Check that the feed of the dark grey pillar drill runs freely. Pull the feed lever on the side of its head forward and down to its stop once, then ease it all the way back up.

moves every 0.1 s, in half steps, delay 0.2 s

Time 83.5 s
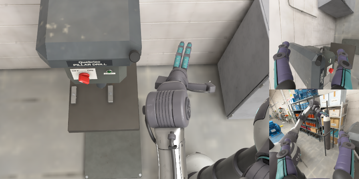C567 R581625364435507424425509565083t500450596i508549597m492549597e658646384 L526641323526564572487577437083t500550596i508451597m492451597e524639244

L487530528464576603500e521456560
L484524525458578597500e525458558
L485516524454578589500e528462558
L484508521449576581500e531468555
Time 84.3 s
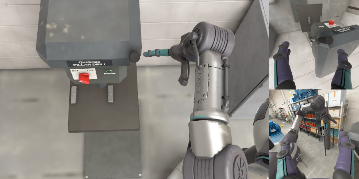C567 R581625364435507424425509565083t500450596i508549597m492549597e658646384 L520652335462589527411458514083t500550596i508451597m492451597e534622268

L495492511459536538500
L497492508467526529500
L499494506476518520500
L500496504486510510500
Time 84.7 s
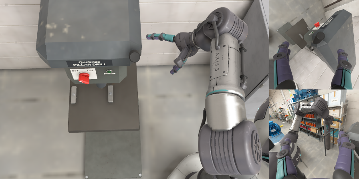C567 R581625364435507424425509565083t500450596i508549597m492549597e658646384 L518650337439578514441444559083t500550596i508451597m492451597e540619276

L500498500495504504500
hold
hold
L500500500
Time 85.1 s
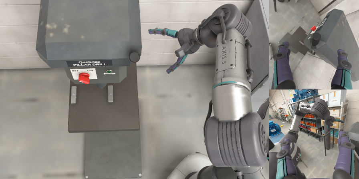C567 R581625364435507424425509565083t500450596i508549597m492549597e658646384 L518649338433573511453446570083t500550596i508451597m492451597e542618278

L499502502t500498500i500502500m500502500
L492510505t500495500i500505500m500505500
L486518508t500492500i500508500m500508500
L479526511t500490500i500510500m500510500
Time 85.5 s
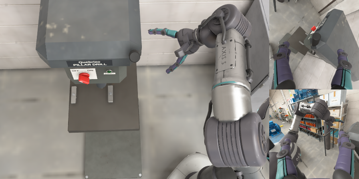C567 R581625364435507424425509565083t500450596i508549597m492549597e658646384 L517650339433573511453446570083t500549596i508452597m492452597e542618278

L474530512t500489500i500511500m500511500
L474530512t500491500i500511500m500511500
L476528508500502500500t500493500i500504500m500504500
L480526506t500495500i500504500m500504500
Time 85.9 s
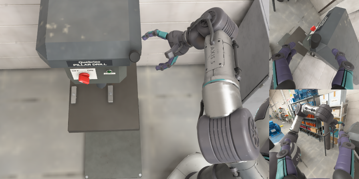C567 R581625364435507424425509565083t500450596i508549597m492549597e658646384 L512656341433573511453446570063t500537596i508463597m492463597e539620281

L481524504t500502501i500503500m500503500
L482522503t500492500i500511499m500511499
L484520499t500503500i500501500m500501500
L486518496t500499499i500499500m500499500
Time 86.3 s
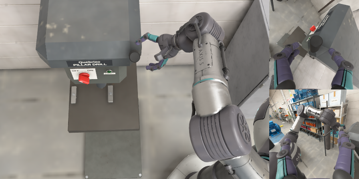C567 R581625364435507424425509565083t500450596i508549597m492549597e658646384 L508661342433573511453446570054t500534597i508469597m492469597e537623282

L489514495t500501499
L491512492i500498500m500498500
L495510490
L499508487503498499500
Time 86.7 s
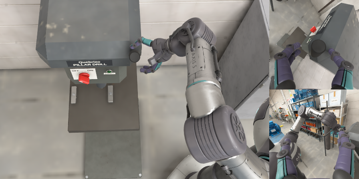C567 R581625364435507424425509565083t500450596i508549597m492549597e658646384 L505665342433573511453446570051t500532596i508470597m492470597e535624282

L500508486504498500500
L498516485505496503500t500498500e490504486
L497524482507496504500t500496500
L494536480511494505500
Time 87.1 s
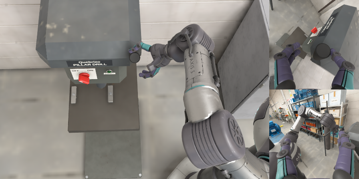C567 R581625364435507424425509565083t500450596i508549597m492549597e658646384 L504667340432573512453445569053t500534596i508470597m492470597e534624280

L492548479513492506500t500494501
L492560479516490505500
L488570478519488507500t500497501i500501500m500501500e478524498
L484582476524486508500t500495500i500503500m500503500e471534505
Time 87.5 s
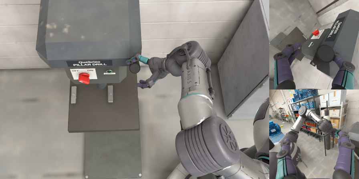C567 R581625364435507424425509565083t500450596i508549597m492549597e658646384 L503675336429569514452437561053t500534596i508470597m492470597e532626278

L484590473526484507500t500487499i500509499m500509499e468542510
L489592472529482506500t500477496i500516498m500516498e467550515
L493590470529480506500t500477495i500516497m500516497e469558516
L495588471530478505500t500479494i500515497m500515497e469564516
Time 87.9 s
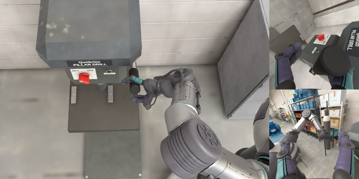C567 R581625364435507424425509565083t500450596i508549597m492549597e658646384 L500693330423562518450425543042t500528596i508474597m492474597e526632278

L499586476530478505500t500488496i500507498m500507498e471568520
L503588481531478503500t500492497i500504499m500504499e476574523
L504590486531478500500t500497499i500500501m500500501e482580524
L504592493532478499500t500495499i500501500m500501500e488584523
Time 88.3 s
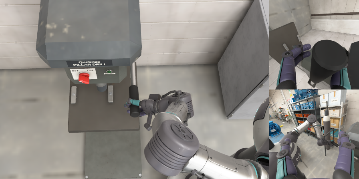C567 R581625364435507424425509565083t500450596i508549597m492549597e658646384 L498711325419555518447417517010t500511592i508490594m492490594e520645281

L504594500530480498500t500493498i500502500m500502500e493588522
L502596508531480496500t500485494i500511496m500511496
L502596515532480494500t500480490i500515494m500515494
L506596525531480491500i500514494m500514494e527570548
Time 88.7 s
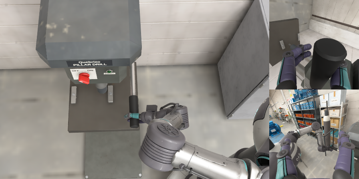C567 R581625364435507424425509565083t500450596i508549597m492549597e658646384 L498731324417553518445417490008t500510592i508491594m492491594e517662286

L506594532530482490500t500488495i500508498m500508498e540560561
L508588540530484490500t500512507i500488506m500488506e548564559
L509580546531484489500t500515508e550566545
L508570548526486488500t500515506e550560534
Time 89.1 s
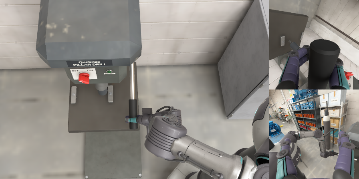C567 R581625364435507424425509565083t500450596i508549597m492549597e658646384 L497751330418555518443426464000t500503591i508500591m492500591e521678295

L505558545522490491500t500509503e546558524
L504542538516494493500t500503501
L502530530512494496500t500498500
L502518520507496497500t500495499
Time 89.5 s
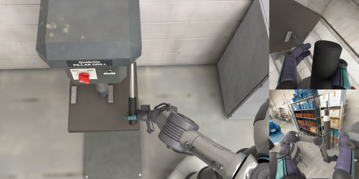C567 R581625363435507424425509565083t500450596i508549597m492549597e658646384 L498765338421558522441439447022t500522598i508489597m492489597e531690302

Lt500492499
L503502507500500500500t500491499
Lt500491499
Lt500491498
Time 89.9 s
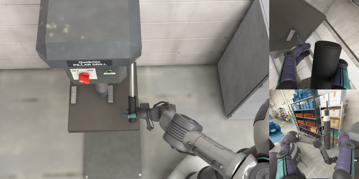C567 R581625363435507424425509565083t500450596i508549597m492549597e658646384 L498767341422559523441443443021t500520597i508488597m492488597e534695303

L503504507502500501500t500492498
L503506511503498499500t500493498
L504508512t500493499
L504508512503498499500
